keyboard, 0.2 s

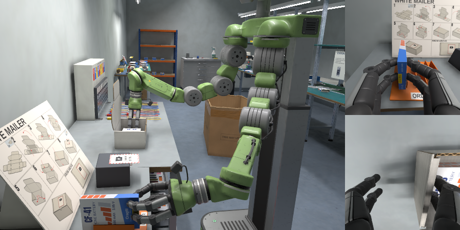R -193 438 1432, -7 100 3, 6 3 -100, 96, tips 18 -56 147, 18 56 147, -18 56 147, -18 -56 147. L -82 398 613, -97 25 -5, -5 0 100, 12, tips 19 13 147, 18 -15 147, -18 -14 146, -18 14 146. Base. Camera 478, 1 26 97, 100 -3 0

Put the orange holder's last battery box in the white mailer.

L> d3 r35 w3 e1 x12 middle 0 -1 1
